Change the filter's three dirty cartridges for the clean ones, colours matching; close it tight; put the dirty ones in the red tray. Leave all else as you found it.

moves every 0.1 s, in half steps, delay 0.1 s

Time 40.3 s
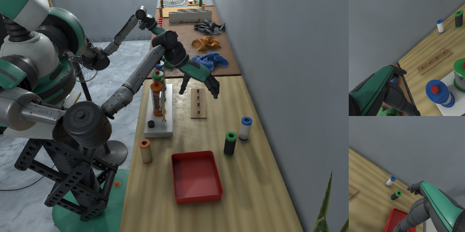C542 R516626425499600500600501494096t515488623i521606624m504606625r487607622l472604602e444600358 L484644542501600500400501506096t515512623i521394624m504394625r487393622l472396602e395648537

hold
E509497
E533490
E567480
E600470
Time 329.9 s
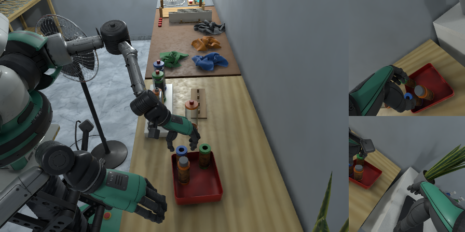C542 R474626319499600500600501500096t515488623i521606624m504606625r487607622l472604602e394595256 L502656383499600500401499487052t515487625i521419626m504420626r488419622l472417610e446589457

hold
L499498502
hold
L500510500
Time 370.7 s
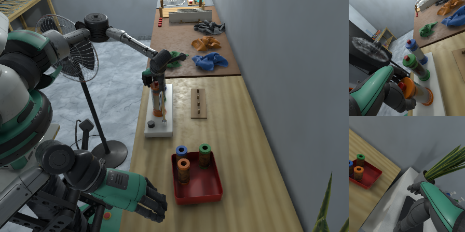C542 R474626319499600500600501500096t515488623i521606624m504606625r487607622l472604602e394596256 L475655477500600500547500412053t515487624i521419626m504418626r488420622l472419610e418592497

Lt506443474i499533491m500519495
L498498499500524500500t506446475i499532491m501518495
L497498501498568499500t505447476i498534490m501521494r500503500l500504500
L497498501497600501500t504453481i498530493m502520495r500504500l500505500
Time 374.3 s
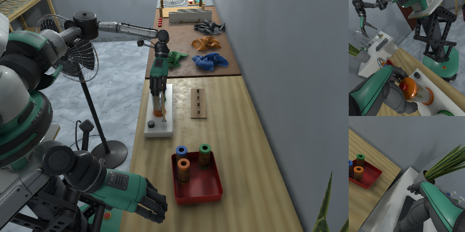C542 R474626319499600500600501500096t515488623i521606624m504606625r487607622l472604602e394596256 L475655476499600500501500600069t515495624i521412626m504411625r487411622l473411609e396593508

L501500498501386498500
L501498498501390498500
L501498498501400498500
L500498500499410497500
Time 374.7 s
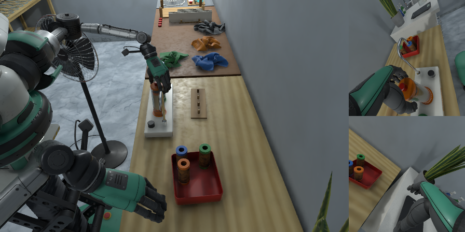C542 R474626319499600500600501500096t515488623i521606624m504606625r487607622l472604602e394596256 L475655476499600501435498576068t515495624i521412626m504412625r487411622l473411609e381595510

L500500500501414498500e463506498
L501498498501412498500
L501498498501410498500
L501498498501408498500
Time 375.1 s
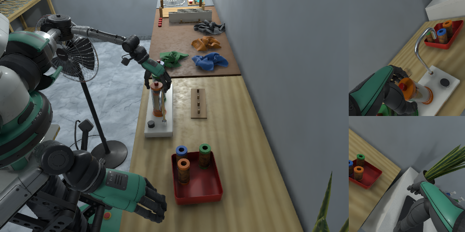C542 R473626319499600500600501500096t515488623i521606624m504606625r487607622l472604602e394597256 L475655476499600500402499521068t515495624i521412626m504412625r487411622l473411609e373596510

L502498501501406498500
L502498501503398499500
L502500501502390501500e597490492
L502500501502386501500
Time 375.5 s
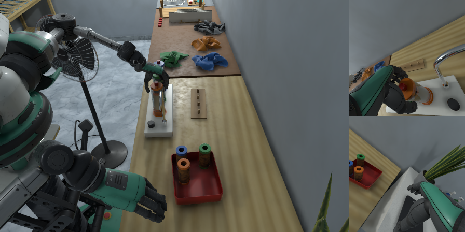C542 R473626319499600500600501500096t515488623i521606624m504606625r487607622l472604602e394597256 L475655476500600500411500454068t515495624i521412626m504412625r487411622l473411609e381595510

L502498501502384501500t500497500i500501500m500502500r500502500l500501500e616480472
L498502499504386502500t500494500i500504500m500505500r500507500l500503500
L499496502504386502500t500494500r500504500
L498498499501386503500t500494500i500504500m500505500r500504500l499500499e585496457
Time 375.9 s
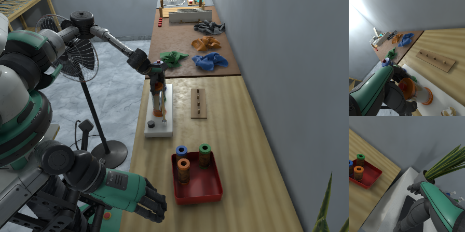C542 R474626319499600500600501500096t515488623i521606624m504606625r487607622l472604602e394596256 L476655476501600499474500403064t515492624i521413626m504414625r488413622l474414610e403592505

L498500499501390503500i500504500m500505500r500504500l499498499
L498498499501426503500i500504500l499497498
L498500499501470503500t500495500m500501500r500505500l499492498
Lt502477496i500511499m500505499l499493498
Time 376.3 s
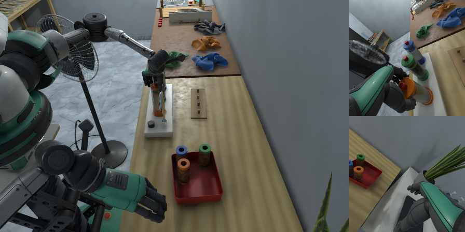C542 R474626319499600500600501500096t515488623i521606624m504606625r487607622l472604602e394596256 L475655476501600500544500410054t515487624i521418626m504418625r488419622l474418611e417593498

Lt504460489i499520497m500510498l499495499
Lt507444475i499531492m501517495l500501500
L499498502500506500500t507443473i499533491m501518495l500503501
L499498502499540502500i499536490m501521494r500503500l500502501
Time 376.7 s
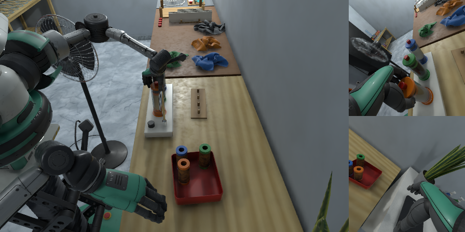C542 R474626319499600500600501500096t515488623i521606624m504606625r487607622l472604602e394596256 L475655476500600500546500411049t515483624i521418626m504419625r488422622l473413610e417593497

L498500504499580502500t506449477i499532492m501520495r500504500
L498500504498604499500t505455483i499528494m501516497l500498499
L498500504498610499500t504462487i499524495m501514497
L501500503500610500500t503470492i499519497m500511498l500496499
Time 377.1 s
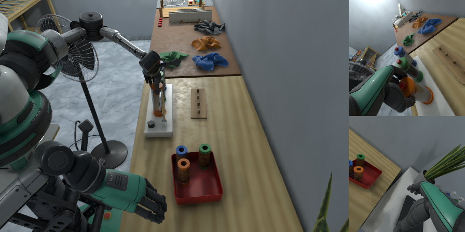C542 R473626319499600500600501500096t515488623i521606624m504606625r487607622l472604602e394596256 L475655476500600499490499401049t515483624i522418626m504419625r488425622l473415610e405593504

L501500503500610500500t502478495i499514498m500509498
L501500503500612500500t501486498i499510499m500506499l499495499
L502500501498612499500t500489499i500507500
L502500501498608499500t500486498i500508499
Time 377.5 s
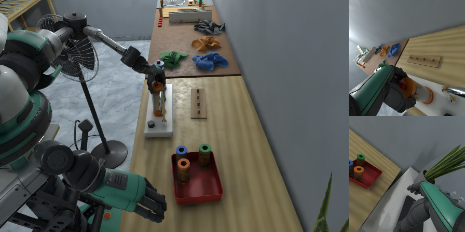C542 R473626319499600500600501500096t515488623i521606624m504606625r487607622l472604602e394596256 L475655476499600500428500430051t516485624i521419625m503420625r488426622l473411609e389594509

L502500501498602499500t501476496i500512499m501507499l500499500e430510502
L500500500498596499500t503463490i500519497m501510498l500499500
L501500498498592499500t505451482i499526495m501514497l500501500
L503500499498590499500
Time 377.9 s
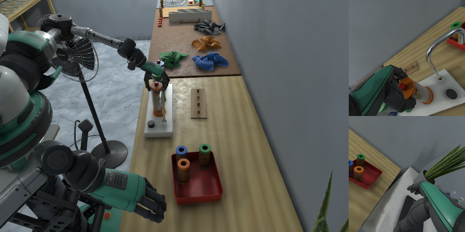C542 R473626319499600500600501500096t515488623i521606624m504606625r487607622l472604602e394597256 L475655476499600500400499498050t515485624i521420625m503420625r488426622l472411609e374596510

L503500499498588499500t504454483i499525495
L504500497497588501500t503457485i500524495m501513497
L504500497499582502500t502463488i500521496m501512497l499496499
L504500495500574500500t501470492i500517497m501510498
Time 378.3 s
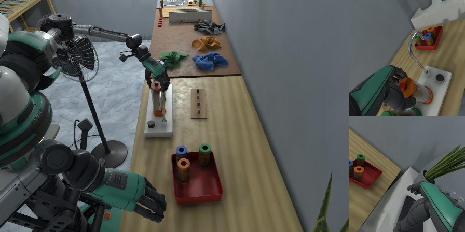C542 R473626319500600500600500500096t515488623i521606624m504606625r487607622l472604602e394597256 L475655477500600500418500558049t516484624i521419625m503420625r488426622l473416610e376595510

L504500495500562500500t500477495i499513498m501507498l499495499
L502498496499552502500t499481497i499510499m501506499l500497499e544492497
L502498496499544502500t499484498i499507500m500504500
L502498496499542502500t498483498
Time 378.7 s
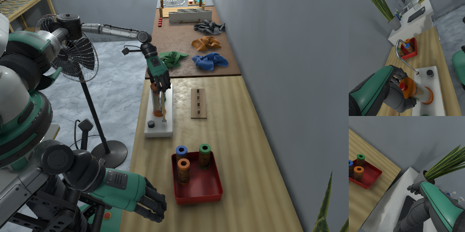C542 R473626319499600500600501500096t515488623i521606624m504606625r487607622l472604602e394596256 L475655477500600500453500588051t517486624i521420625m504421625r488426622l472411609e385595510

L502498496499542502500t498475495i500512499m500506499l500501500e543494494
L502498496500544500500t498464491i500518497m501509498
L502498496502544501500t499456485i500523495m501511497l500502501
L500498496501544503500l500503501
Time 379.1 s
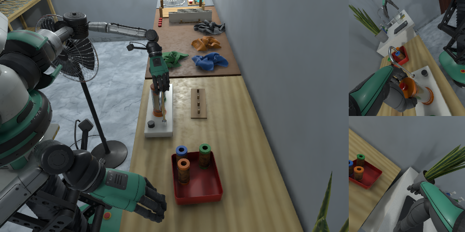C542 R473626319499600500600501500096t515488623i521606624m504606625r487607622l472604602e394596256 L475655477501600500480500598050t519486625i521419626m503421626r488426622l473411609e393593508

L500498496499532502500t496459486l500502501
Lt495461487i500523495l501500500
L498498495502506501500t493465490i500520497m502510498l500499500
Lt492471492i500517497m502508498l500498499
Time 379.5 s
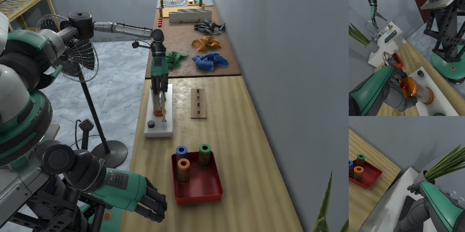C542 R474626319499600500600501500096t515488623i521606624m504606625r487607622l472604602e394596256 L476655477501600499500501600049t520484624i521419626m503421625r488426622l473413610e398593507

Lt493477495i500513498m501507498
Lt496489499i500506500m500503500l500499500
Lt501500500i500499500m499500500l500499500
Lt501500500m500499500r500499500l500497499
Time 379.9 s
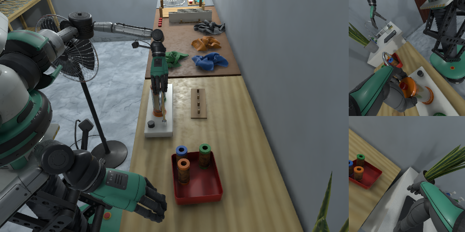C542 R474626319499600500600501500096t515488623i521606624m504606625r487607622l472604602e394596256 L475655477501600500501500600051t520486625i521419626m503421626r488426622l473413610e398593507

Lt500500499i500498500m500498500r500498500l500498499
Lt499500500i500497500m500497500r500496500l500497499
Lt499502500i500496500m500496500r500495500l499495498
Lt497509500i500491500m500491500r500488500l499489496
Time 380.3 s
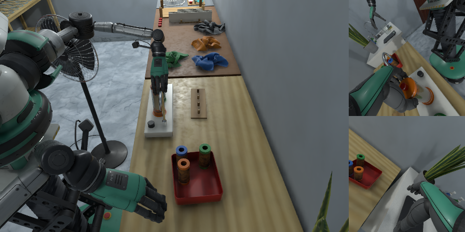C542 R474626319499600500600501500096t515488623i521606624m504606625r487607622l472604602e394596256 L475655476500600500502500600056t521489624i521417626m503419626r488424622l473413610e398593507

Lt495514499i500488500m501488500r500485500l500490496
Lt495510500i500492500m501492500
Lt497503500i500498500l500494497
Li500502500l499498499
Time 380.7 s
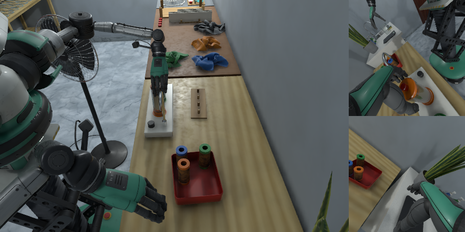C542 R474626319499600500600501500096t515488623i521606624m504606625r487607622l472604602e394596256 L475655476500600500502500600079t516501624i521405626m504408626r488409622l473403606e399593507

Li500503500l499500500
hold
Lt500499500l500501501
L500480500l500501501
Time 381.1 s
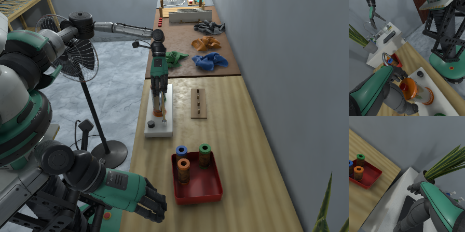C542 R474626319499600500600501500096t515488623i521606624m504606625r487607622l472604602e394596256 L475655476500600500502500600077t515499624i521408626m504408626r488407622l472403606e399593507

L500452500l500502501
L493430501
L482422500
L461420499
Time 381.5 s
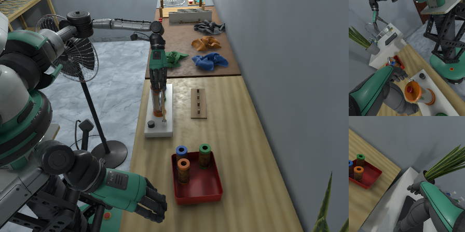C542 R474626319499600500600501500096t515488623i521606624m504606625r487607622l472604602e394596256 L474644476500600500502500600076t515499624i521408626m504408626r488407622l472405607e397592507

L438422499
L428434501
L433454501
L455474501
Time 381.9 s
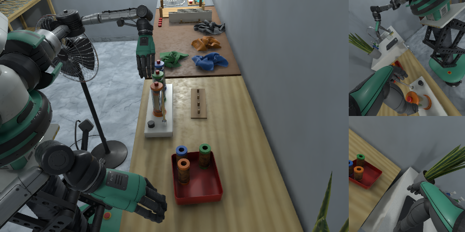C542 R473626319499600500600501500096t515488623i521606624m504606625r487607622l472604602e394596256 L460628476501600501502499600076t515499624i521408626m504408626r488407622l472405607e383592510

L482490500
hold
hold
L524512501499498502500
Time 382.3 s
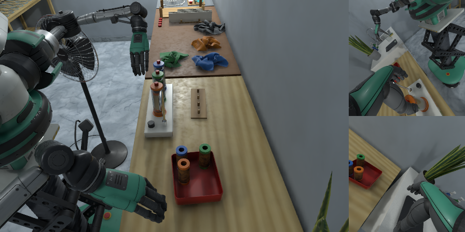C542 R474626319499600500600501500096t515488623i521606624m504606625r487607622l472604602e394596256 L458627476500600500502500600076t515499624i521408626m504408626r488407622l472405607e381592510

L547526500500496500500
L565546498500496500500
L570560498500494500500
L558566499500494500500
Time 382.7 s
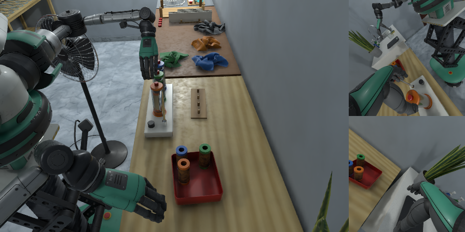C542 R474626319499600500600501500096t515488623i521606624m504606625r487607622l472604602e394596256 L470636476499600500499500600076t515499624i521408626m504408626r488407622l472405607e392591508

L538564500501494498500
L517560502
L504554500t500497500i500502500m500502500r500502500l500502501
L498548499t500495500i500504500m500505500r500504500l500504502
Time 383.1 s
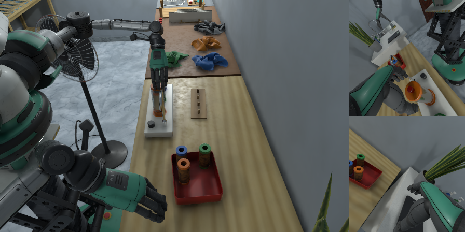C542 R474626319499600500600501500096t515488623i521606624m504606625r487607622l472604602e394596256 L475649476500600500496500600075t515498624i521408626m504408626r488408622l472406607e397593507

L498542499l500504502
L500526500t500496500i500504500m500504500r500504500l500504501
L500510500t500494500i500502500m500501500
Lt500482499i500508500m500505499
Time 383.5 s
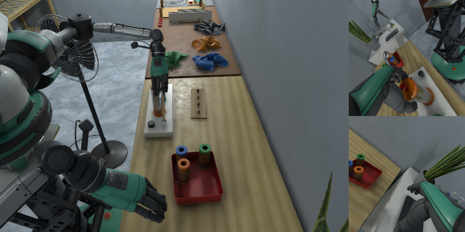C542 R474626319499600500600501500096t515488623i521606624m504606625r487607622l472604602e394596256 L475655476500600500496500600066t515494624i521413626m504413626r488412622l473412610e397594507

Lt499497500i500503500m500504500r500503500l500500499
Lt500502500i500507500m500508500r500509500l499505499
Lm500505500r500510500l499506499
Lt500502500i500504500m500505500r500505500
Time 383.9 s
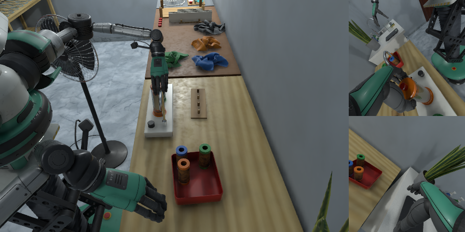C542 R474626319499600500600501500096t515488623i521606624m504606625r487607622l472604602e394596256 L475655476500600500496500600056t515490624i521419626m504419625r488418622l473418611e397594507

Lt500489499i500505499r500504500l500500499
Lt502463492i500518497m500508498l500501500
Lt506443478i500530492m500514496
Lt507440472i499534490m500517495l500502500
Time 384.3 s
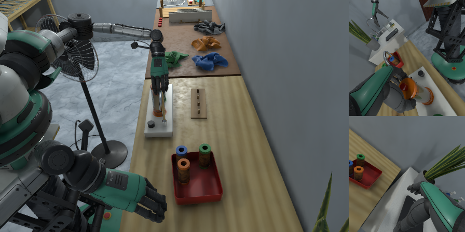C542 R474626319499600500600501500096t515488623i521606624m504606625r487607622l472604602e394596256 L475655476500600500496500600050t515487624i521421625m504422625r488424622l472421609e397594507

L499498497500504500500t507443474i499535489m501519494r500502500l500502500
L499498497500516500500t505449479i499531491m501518495r500505499l500505500
L499498497500530500500t504456485i500527494m501515497
L499498497499538502500t501464490i500523496m501512498e537494487
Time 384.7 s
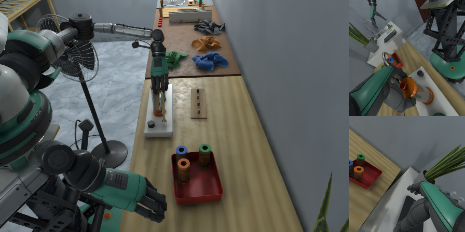C542 R474626319499600500600501500096t515488623i521606624m504606625r487607622l472604602e394596256 L476655477500600500503500600049t518485624i520420625m503422625r488427622l472425609e398594507

L497498496499540502500t497472494i500519497m501509498r500501500
L495498497500542500500t491481496i501515498m501506498
L495498497500540500500t486489498i501510499m502504499
L496498498499528502500t486491499i502508499m503503499
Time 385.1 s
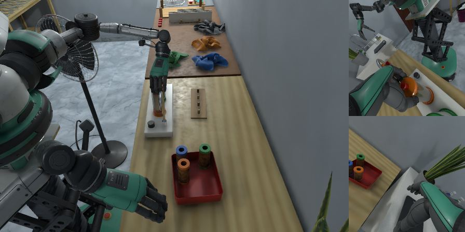C542 R474626319499600500600501500096t515488623i521606624m504606625r487607622l472604602e394596256 L475655476500600500529500596049t524485624i520420625m502423625r488429621l472427609e405594504

Li501510499m502505499
Lt486484497i501512498m502507498
Lt487473494i500517498m501510498
Lt493475495i500515498m501508498
Lt496492500i500505500m500503500
Lt500501500i500499500m500499500r500499500l500499500
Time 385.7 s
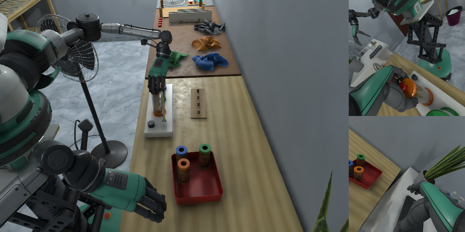C542 R473626319499600500600501500096t515488623i521606624m504606625r487607622l472604602e394596256 L475655476499600500536500593050t522486625i521421626m504422625r488429621l472427609e407594503

Lt500502500i500498500m500499500r500498500l500498500
Lt499503500i500498500m500498500r500497500l500497500
Lt498503500i499498500m500497500r500497500l500497500
Lt498505500i499495500m500493500r500493500l500493500
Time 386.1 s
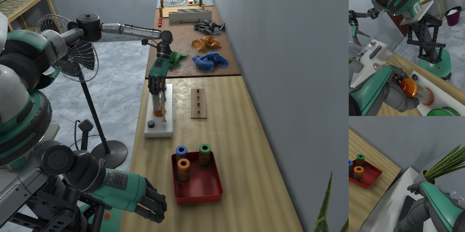C542 R474626319499600500600501500096t515488623i521606624m504606625r487607622l472604602e394596256 L475655476499600500537500593055t523489625i521419626m503421626r488427621l472425610e408594503

Lt496509500i500490500m500489500r500483500l500483498
Lt495508500i500491500m501490500r500483500l500484498
Lt495505500l500489498
hold
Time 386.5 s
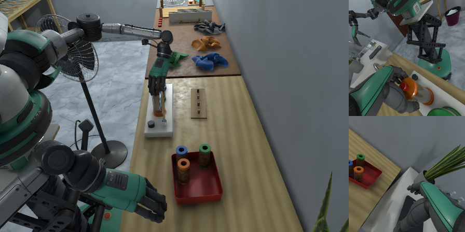C542 R474626319499600500600501500096t515488623i521606624m504606625r487607622l472604602e394596256 L475655476500600500537500593072t519497625i521410626m504410626r488412622l472409608e408594503

Lt498500500
L500494500
L499472502
L497446501
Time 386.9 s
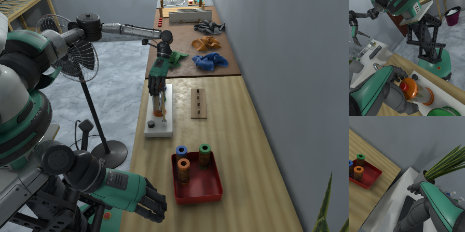C542 R474626319499600500600501500096t515488623i521606624m504606625r487607622l472604602e394596256 L475654476499600500537500593076t516499625i521408626m504408626r488408621l472406607e408594503

L489428499
L479420498
L455420501
L435424502
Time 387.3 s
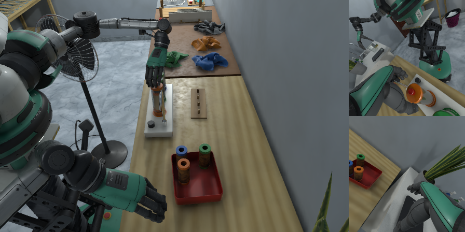C542 R474626319499600500600501500096t515488623i521606624m504606625r487607622l472604602e394596256 L473641476500600500538500593075t516499625i521408626m504408626r488408621l472406607e404591504

L428440501
L436460500500500500500
L462480500
hold
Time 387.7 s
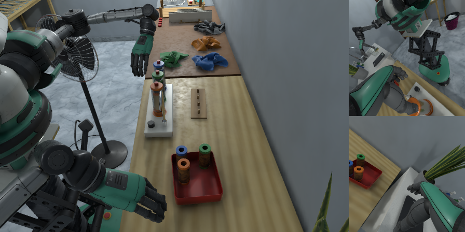C542 R473626319499600500600501500096t515488623i521606624m504606625r487607622l472604602e394596256 L459628476501600500538500593075t516499625i521408626m504408626r488408621l472406607e392590509

hold
hold
hold
hold
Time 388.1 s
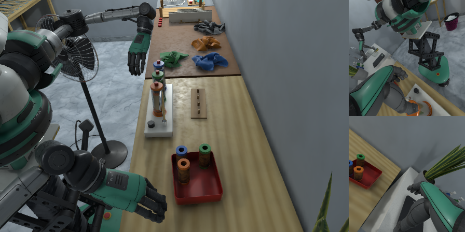C542 R474626319499600500600501500096t515488623i521606624m504606625r487607622l472604602e394596256 L458627476500600500538500593075t516499625i521408626m504408626r488408621l472406607e391591509

hold
hold
L500500500
hold
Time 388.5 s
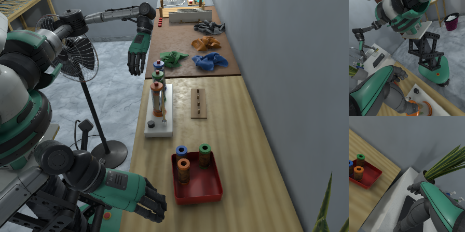C542 R474626319499600500600501500096t515488623i521606624m504606625r487607622l472604602e394596256 L458627476500600500538500593075t516499625i521408626m504408626r488408621l472406607e391591509

hold
hold
hold
hold
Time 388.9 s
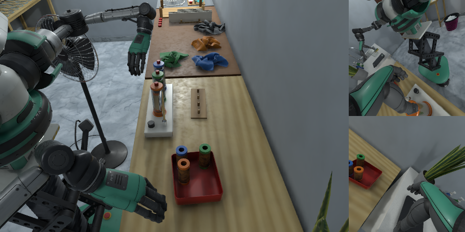C542 R474626319499600500600501500096t515488623i521606624m504606625r487607622l472604602e394596256 L458627476500600500538500593075t516499625i521408626m504408626r488408621l472406607e391591509

hold
hold
hold
hold
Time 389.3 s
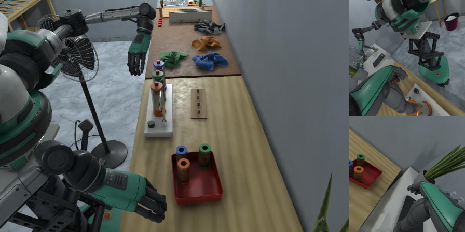C542 R474626319499600500600501500096t515488623i521606624m504606625r487607622l472604602e394596256 L458627476500600500538500593075t516499625i521408626m504408626r488408621l472406607e391591509

done
